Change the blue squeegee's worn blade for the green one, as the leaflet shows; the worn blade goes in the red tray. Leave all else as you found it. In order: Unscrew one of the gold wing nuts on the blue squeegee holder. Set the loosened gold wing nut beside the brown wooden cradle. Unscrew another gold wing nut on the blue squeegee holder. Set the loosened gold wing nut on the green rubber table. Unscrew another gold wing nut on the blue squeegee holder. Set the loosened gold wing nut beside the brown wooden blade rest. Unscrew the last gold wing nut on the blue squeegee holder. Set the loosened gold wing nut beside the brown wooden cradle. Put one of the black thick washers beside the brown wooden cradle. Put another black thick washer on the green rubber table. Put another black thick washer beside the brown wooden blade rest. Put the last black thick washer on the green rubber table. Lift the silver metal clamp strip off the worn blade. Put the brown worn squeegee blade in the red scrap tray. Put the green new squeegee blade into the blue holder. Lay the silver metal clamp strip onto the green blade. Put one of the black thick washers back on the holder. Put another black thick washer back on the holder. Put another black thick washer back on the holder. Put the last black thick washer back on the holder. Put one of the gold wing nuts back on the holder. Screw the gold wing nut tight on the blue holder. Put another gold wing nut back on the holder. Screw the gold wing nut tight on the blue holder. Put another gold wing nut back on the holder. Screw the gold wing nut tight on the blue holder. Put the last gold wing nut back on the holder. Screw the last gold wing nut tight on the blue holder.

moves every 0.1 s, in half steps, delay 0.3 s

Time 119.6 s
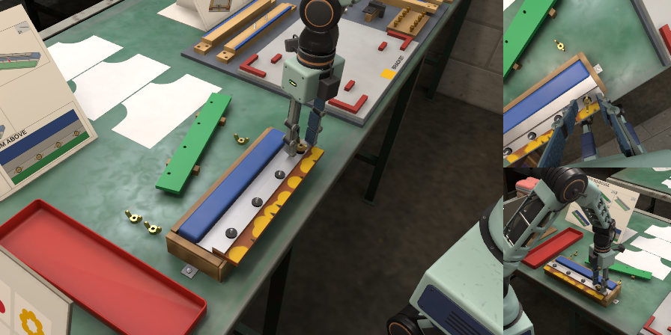C545 R531652424500600500584500554044e585518397

R501500498501618498500
R501500498501616498500
R500500500501614498500
R500500500501616498500
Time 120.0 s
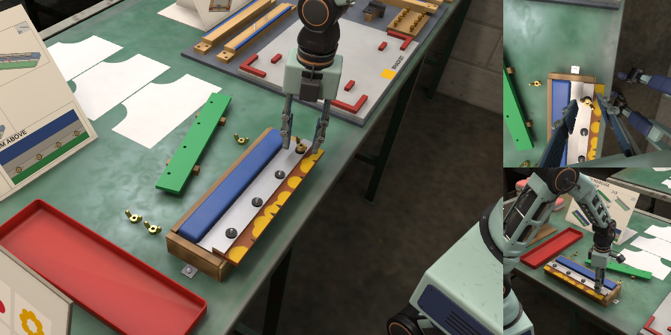C545 R531651424500600500595500469044e579516392

R500500500500616500500e480498479
R500500500503614499460
R502500501501602498460
R498500499500584500460
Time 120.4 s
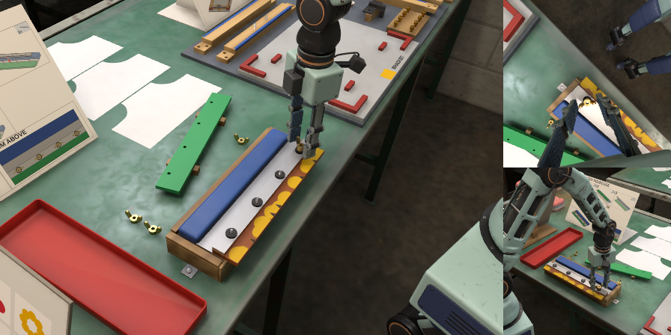C545 R531652424500600499536499407044e573515386

R500500500500548500468
R500500500501516498500
hold
hold
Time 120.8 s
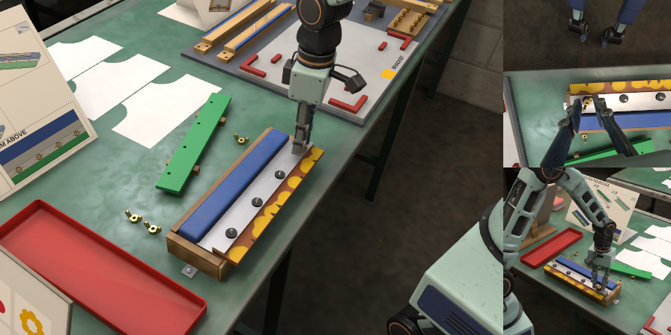C545 R531651424500600500461500408020e569514382

hold
hold
R500500500500450500500e516498513
R500500500499402502500
R502500501499386502500
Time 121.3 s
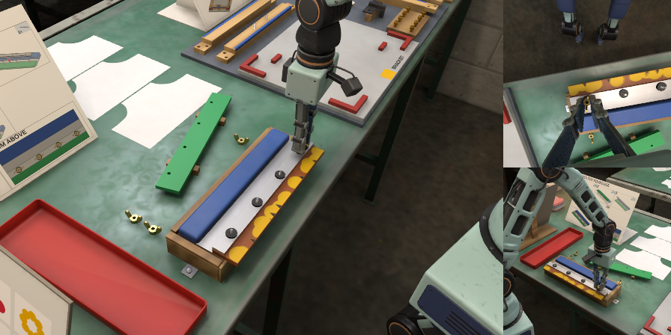C545 R531651424501600500454500411014e568515381

R502500501499384502500
R502500501499386502500
R502500501499384502500e528504526
R501500503499386502500
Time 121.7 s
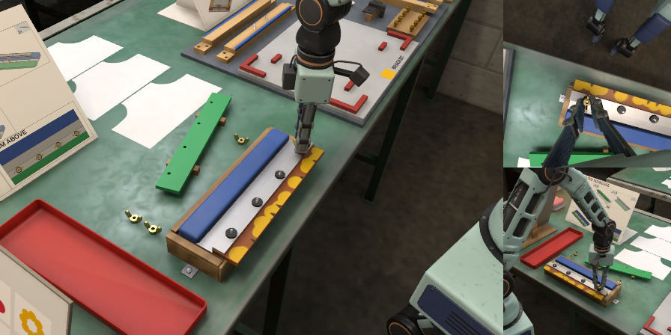C545 R531651423501600500512500401014e572515385

R501500503499386502500
R501500503500386500500
R499500502500384500500e530510529
R499498502499386502500
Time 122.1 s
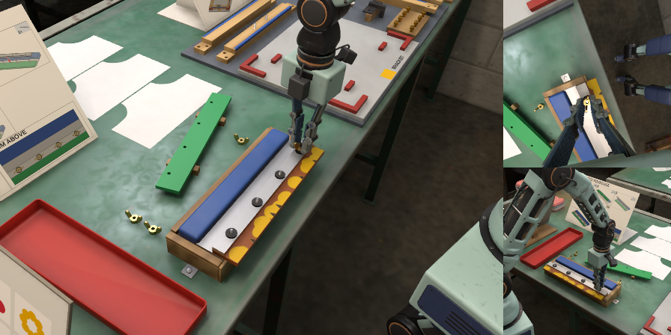C545 R531651423500600500577500436014e578515390

R499498502499386502500
R499498502500386500500
R499498502499384502500e533516532
R499498502497384501500
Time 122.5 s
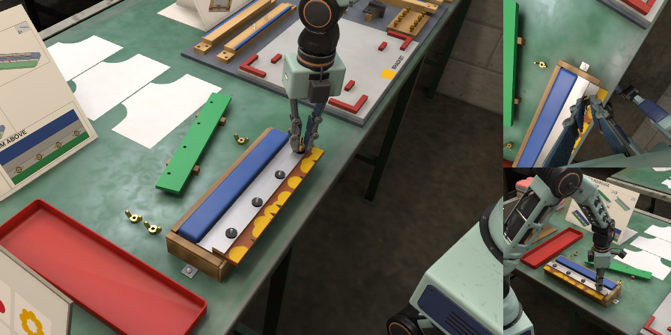C545 R531651423500600500596500529014e584517395

R499498502499384502500
R499498502499386502500
R499498502499384502500e534526533
R500498500499386502500
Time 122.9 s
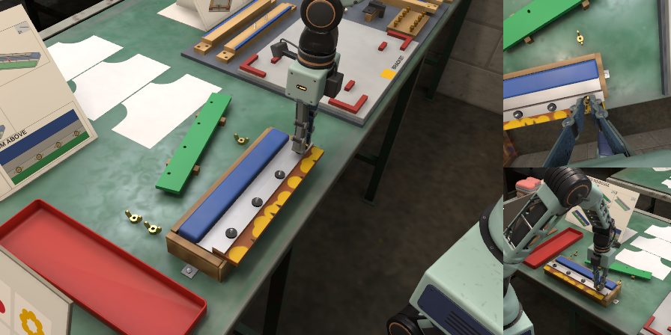C545 R531651423500600500539500592014e590520402

R500498500499386502500
R500498500499386502500e534532535
R500498500499386502500
R500498500497384501500
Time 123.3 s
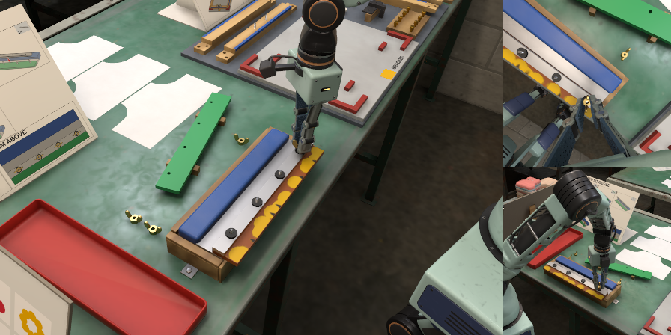C545 R531651424500600500454500589014e596525408

R500498500498384499500e531538531
R500498500499384502500
R502498501499386502500
R502498501499386502500e525538525
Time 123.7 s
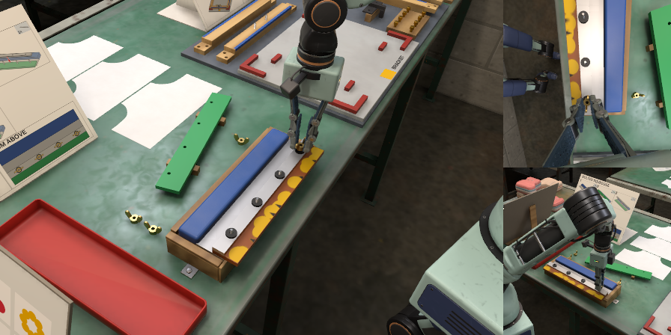C545 R531651424500600500402500522014e603532415

R502498501499394502530
R502498501500438500500
R503498499500494500500
R499500497500546500500e494490493
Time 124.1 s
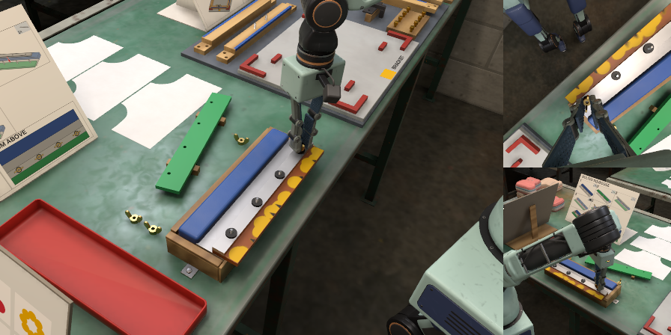C545 R531651424500600500421500438014e608540421

R501502498498586499500
R500500500500602500500
R498500499500604500500
R499500497500604500500e479470477
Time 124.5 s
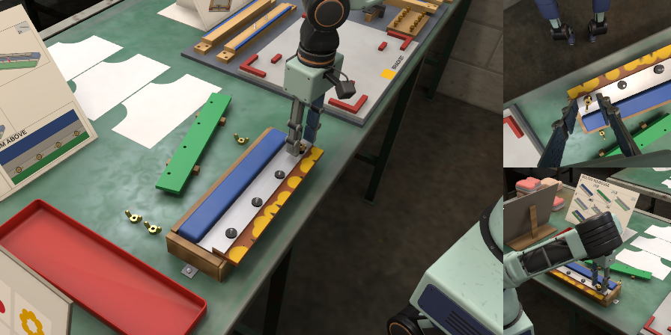C545 R531651424500600500429501430044e609541422

R500500500500606500500
R500500500500604500500
R500500500501606498500
R500500500501604498500e475474475
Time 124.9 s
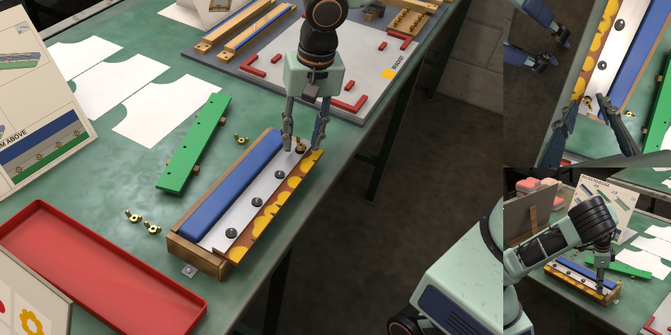C545 R531651424500600500400500500044e605534417

R500498500500604500500
R500500500500604500500
R500500500501604498500
R500500500501606498500
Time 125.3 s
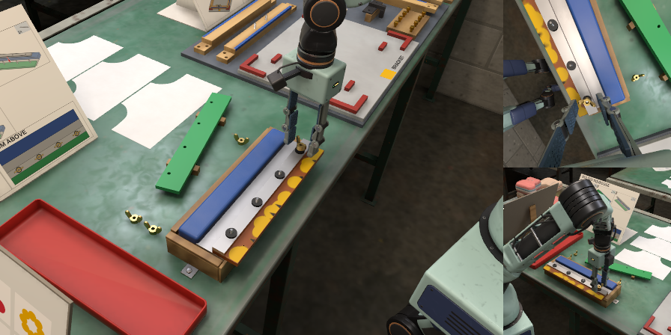C545 R531651424500600500430500572044e599528411

R500498500500604500460e477482476
R500500500500594500460
R500500500500572500460
R498500499500500500467
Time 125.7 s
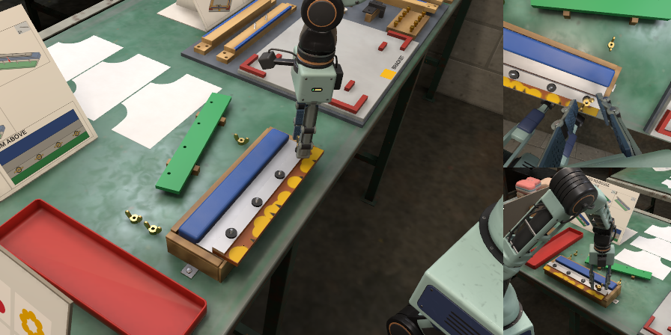C545 R531651424501600500503500600044e592522404

R503500499500424500500
R502500501500390500500e533520532
R502500501500384500500
R502500501497382501500
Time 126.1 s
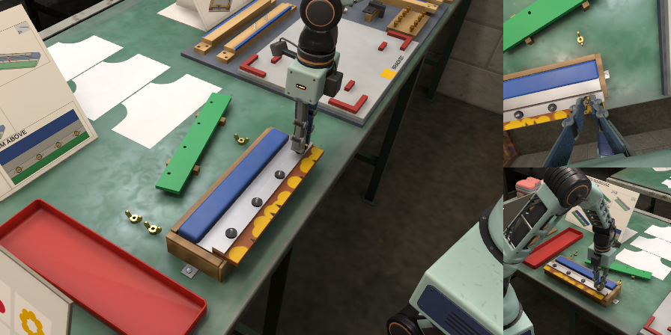C545 R531651424500600500543500590015e590520401

R502500501497384501500
R502500501499382502500e534532533
R502500501500386500500
R501500503500386500500
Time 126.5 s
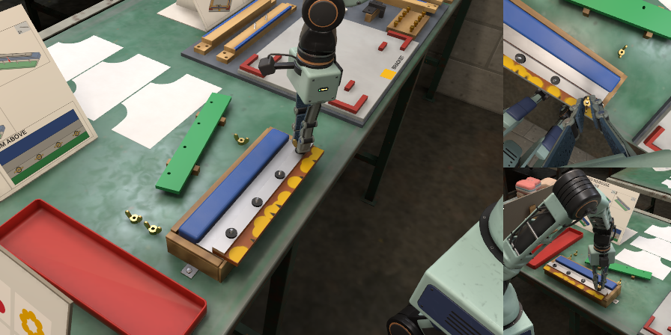C545 R531651423500600500461500592014e596525408

R501500503499384502500e533538532
R501498503499384502500
R501498503499392502500
R499498502500432500500
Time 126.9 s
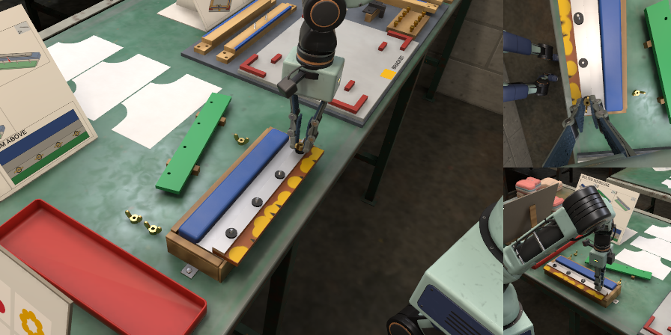C545 R531651423501600500404501527014e602532415

R499498502
hold
hold
R500494500
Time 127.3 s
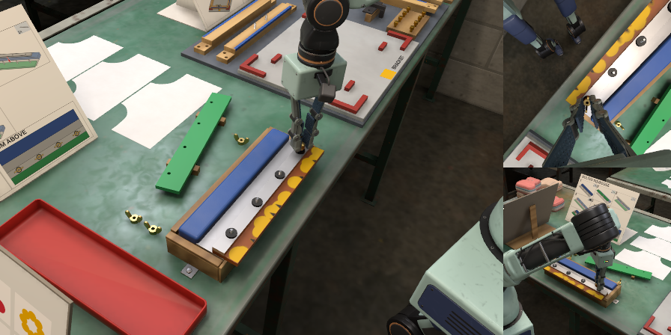C545 R531651423500600500410500456014e607538420

R499486502500504500500e508498497
R493476512500520500500
R485470522500542500500
R472476538500568500500
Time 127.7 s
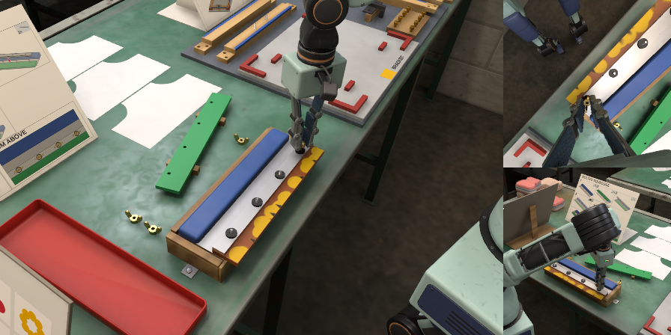C545 R531650424500600500410500455014e608538420

R465486551500588500500
R463496556500598500500e456500502
R462498558503602499500e454504503
R465500557503600499500
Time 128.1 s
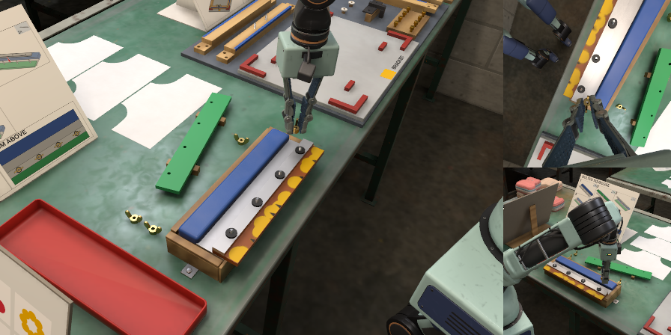C545 R527645430500600500400500493014e605536418

R463500556502598501500
R463502556502598501500
R462508558502600501500
R464528554503594499500e451532511
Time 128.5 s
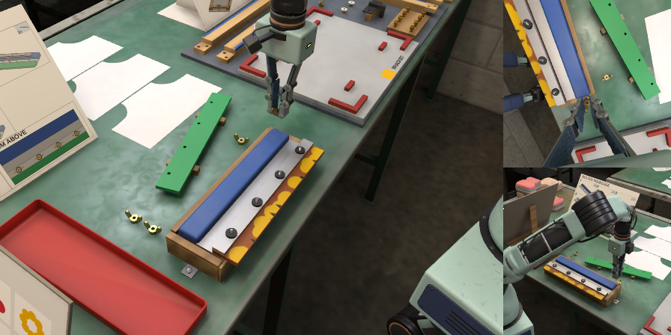C545 R519644443501600499423501564014e595536418

R468550550503586499500
R481578531502554501500
R493594512502522501500
R499584502502506501500
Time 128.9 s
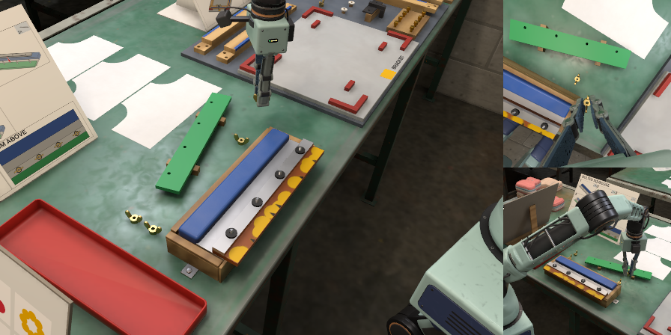C545 R510648455501600500486501599014e583541419

R501562498
R501536498
R502516501
hold
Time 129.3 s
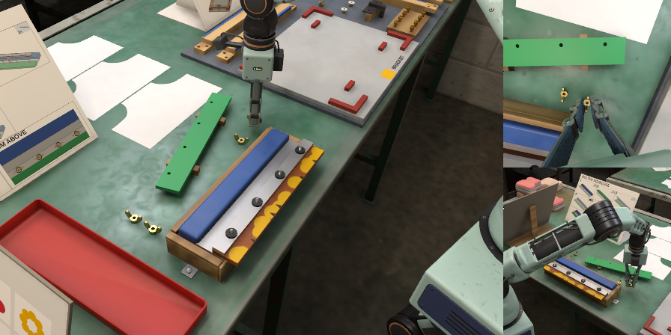C545 R509666458501600500504500600014e576551423

hold
R500502500500500500522
hold
hold
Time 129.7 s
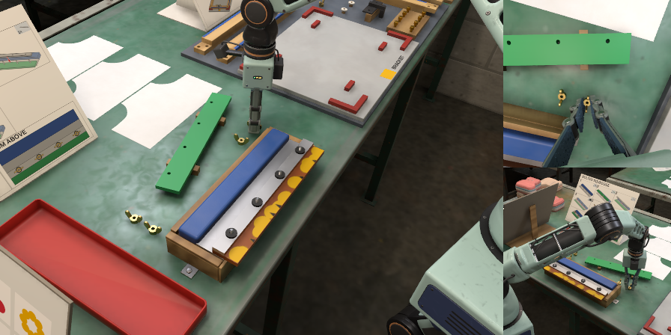C545 R509669458500600500503500600014e575553424

hold
hold
hold
R500496500
